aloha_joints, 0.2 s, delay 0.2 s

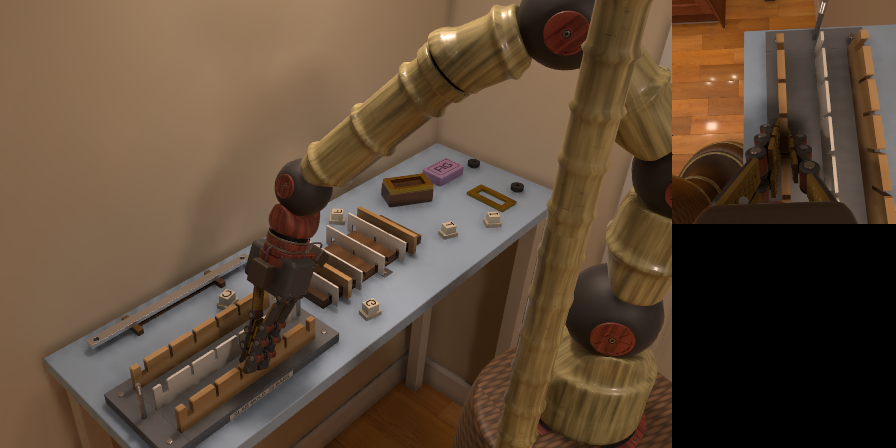R joints -46 -8 43 103 36 38 -93, 299 425 68, -14 37 -92, 93 36 0, 9. Torso joints 138. Camera -440 662 834, 74 -37 -56, -44 -90 2
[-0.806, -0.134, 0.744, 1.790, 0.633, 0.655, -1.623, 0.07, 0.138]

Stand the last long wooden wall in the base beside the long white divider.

[-0.806, -0.133, 0.746, 1.790, 0.634, 0.653, -1.625, 0.18, 0.138]
